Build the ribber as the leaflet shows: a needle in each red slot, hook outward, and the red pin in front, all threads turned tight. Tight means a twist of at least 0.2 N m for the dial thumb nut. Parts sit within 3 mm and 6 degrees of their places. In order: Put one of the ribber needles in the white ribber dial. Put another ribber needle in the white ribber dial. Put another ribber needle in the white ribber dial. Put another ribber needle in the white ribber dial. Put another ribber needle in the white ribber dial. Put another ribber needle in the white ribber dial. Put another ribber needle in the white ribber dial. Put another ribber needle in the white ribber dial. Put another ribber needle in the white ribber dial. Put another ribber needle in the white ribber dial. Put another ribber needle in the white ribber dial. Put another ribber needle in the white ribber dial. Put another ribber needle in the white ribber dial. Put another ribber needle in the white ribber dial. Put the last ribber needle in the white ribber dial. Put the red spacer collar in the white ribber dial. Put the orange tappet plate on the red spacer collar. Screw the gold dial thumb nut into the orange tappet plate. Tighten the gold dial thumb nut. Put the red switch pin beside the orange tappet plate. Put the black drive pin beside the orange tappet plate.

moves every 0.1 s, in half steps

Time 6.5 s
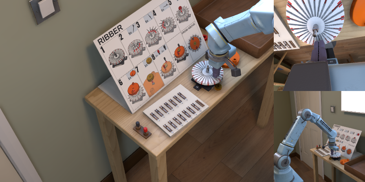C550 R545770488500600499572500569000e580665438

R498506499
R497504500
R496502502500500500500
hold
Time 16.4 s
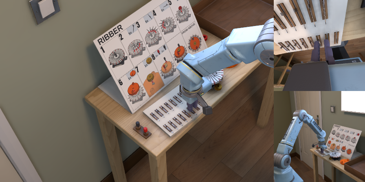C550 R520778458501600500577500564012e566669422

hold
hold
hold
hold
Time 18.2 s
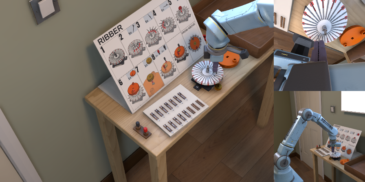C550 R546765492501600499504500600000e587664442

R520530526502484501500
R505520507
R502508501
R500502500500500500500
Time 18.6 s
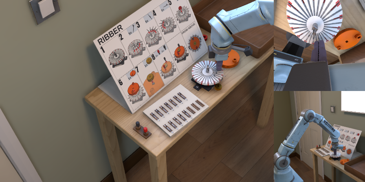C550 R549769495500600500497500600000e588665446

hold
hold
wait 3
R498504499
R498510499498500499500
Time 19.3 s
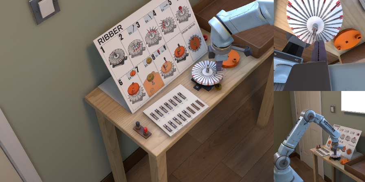C550 R548769495500600500497500600000e587666446

R498512499
R498508499
hold
hold
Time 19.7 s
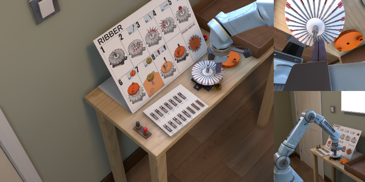C550 R548771495501600499497501600000e587666447

R501500498500500500510
R501500498500500500506
R500500500
hold
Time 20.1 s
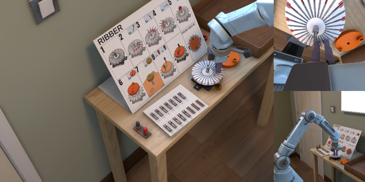C550 R548771495501600499497501600012e587666446

R500496500
R501488498
R497478490500504500500
R485468478500514500500
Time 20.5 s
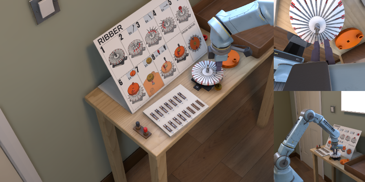C550 R548768494500600499500501600012e587665445

R463470453500530500500
R440482427500544500500
R428496410500552500500
R422500405500554500500
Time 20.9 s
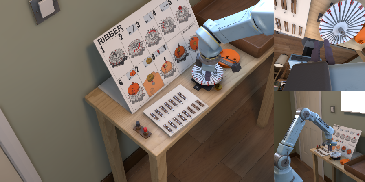C550 R535765478501600500532500595012e582663434

R425500408500554500500
R423500406500554500500
R432512415500552500500
R440534427500550500500
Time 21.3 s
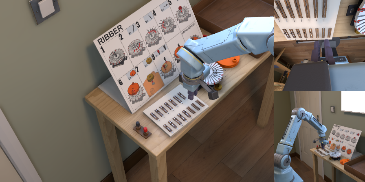C550 R521765461501600500563499578012e573664422

R460548451500540500500
R482548478500522500500
R497534498
R500518500499502502500
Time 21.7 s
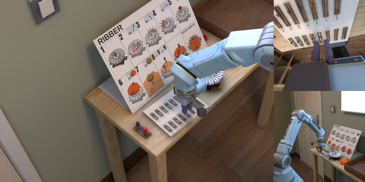C550 R515775454501600500577499564012e565669419

hold
R500500500500500500500
hold
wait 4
R502508501
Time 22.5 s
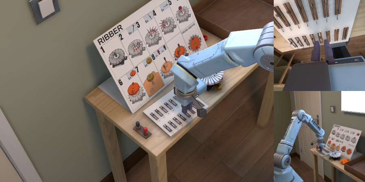C550 R515775454500600500577499564012e565669419

R503514502
R503514502
R503510502
hold
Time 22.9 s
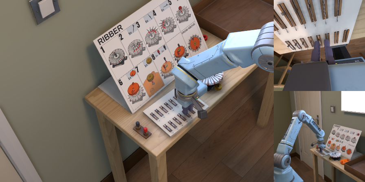C550 R516778455501600500577499564012e564670420

hold
R500498500500500500488
hold
R500500500
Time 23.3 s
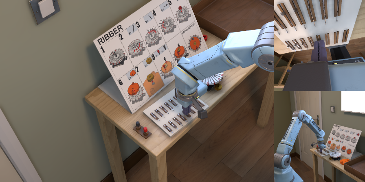C550 R516778455501600500577499564001e564670420

hold
hold
hold
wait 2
R500468500500498500500
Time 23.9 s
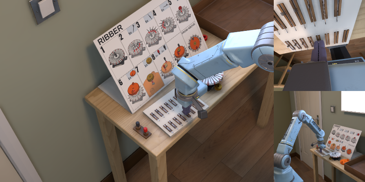C550 R516778455501600500577499564000e564670420

R503436505500490500500
R528428532500460500500
R553446565500432500500e556470536
R573468588500418500500
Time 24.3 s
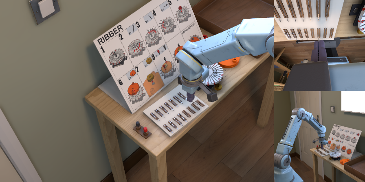C550 R522765462500600500557500582000e574663423

R578488592500418500500
R578500598500420500500
R577500599500420500500
R568502602500418500500
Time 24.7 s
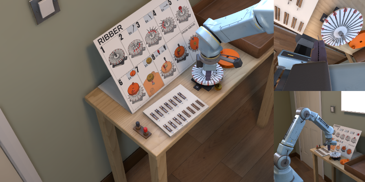C550 R539763482500600499499501600000e585662437

R558506604500422500500
R539520579502442501500
R519534543502468501500
R503528515501488498500
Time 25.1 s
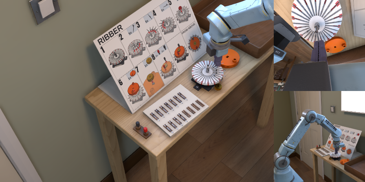C550 R547766498500600499459501591000e591666450

hold
hold
hold
hold
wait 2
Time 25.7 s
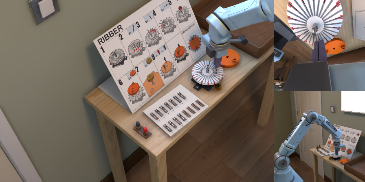C550 R547769499500600500457501590000e590667450

R500506500
R498512499
R500512497
R501506498
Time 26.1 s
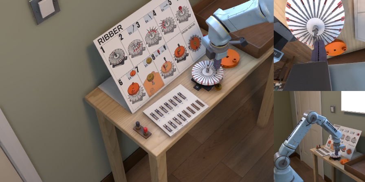C550 R547771499500600500457501590000e589668451

R501502498
hold
hold
R501502498499498502510
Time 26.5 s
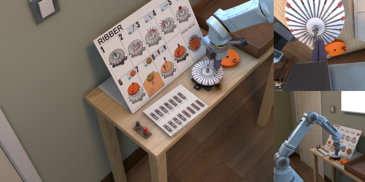C550 R547771499500600500457500590000e589668451

R501502498499498502506
R500500500498500499500
hold
R502496501
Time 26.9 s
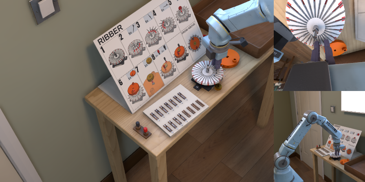C550 R547771499500600499456501590012e589668451

R503490500
R505478491500506500500
R504466475500518500500
R494468447502534501500
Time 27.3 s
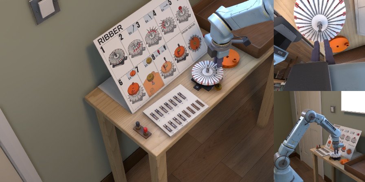C550 R548767496500600499462501593012e591665448

R473484418502552501500
R452496403500562500500
R432500405498566499500
R422500415500564500500
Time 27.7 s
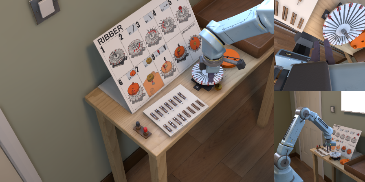C550 R537764476500600500510500599012e585661435

R416502419500564500500
R416500419500566500500
R415500417498566499500e443516437
R424512422498564499500
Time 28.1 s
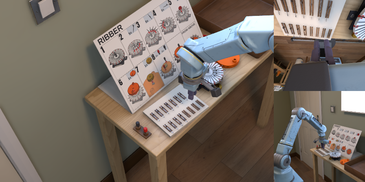C550 R518764458500600500556500583012e574663422

R437536438500560500500
R458550459500548500500
R482548481500526500500
R497534498
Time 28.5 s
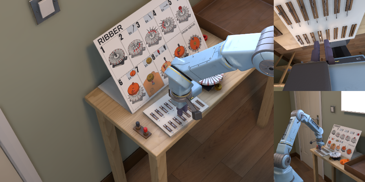C550 R511774451501600501577499564012e563669416

R502516501499502502500
hold
R500498500500500500500
hold
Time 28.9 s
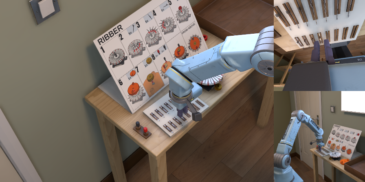C550 R511775451501600500577499563012e563670416

hold
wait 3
R502508501
R502516501
R503516502
